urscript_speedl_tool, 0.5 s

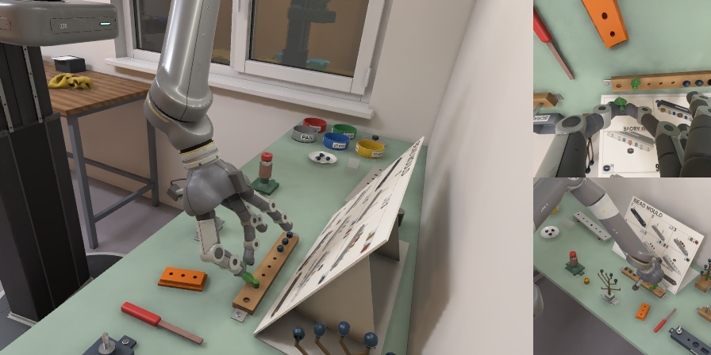R -5 399 463, 41 89 -21, 51 -4 86, 8, tips 0 -17 175, 30 110 168, 0 14 177, -30 110 168. Camera 494, 4 46 89, 100 -9 0

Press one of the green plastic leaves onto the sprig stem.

speedl(in_tool([0.023, 0.042, -0.224, -0.27, 0.02, -0.52]), a=5)
rq_move(255)
set_thumb([0.000, 0.005, -0.002])
set_index([0.000, -0.011, 0.007])
set_middle([0.000, -0.005, -0.002])
set_ring([0.000, -0.009, 0.006])
